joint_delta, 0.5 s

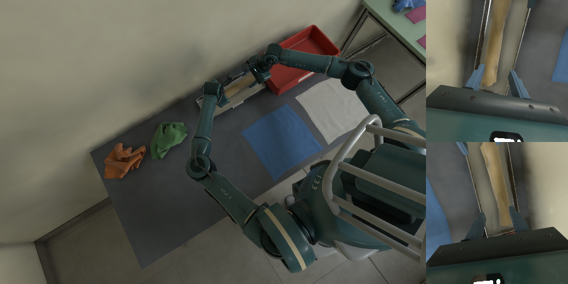R joints 78 20 -82 61 -96 64 -54, 636 -76 120, 25 32 -92, 96 0 26, 52. L joints 78 18 -83 59 -97 64 -53, 636 64 115, 25 -30 -92, -97 0 -26, 52. Torso joints 465. Base. Camera 149 299 1133, 30 -8 -95, -51 -85 -9

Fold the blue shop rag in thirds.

R518586469675484584618488 L511527462637472569639488 B500500500
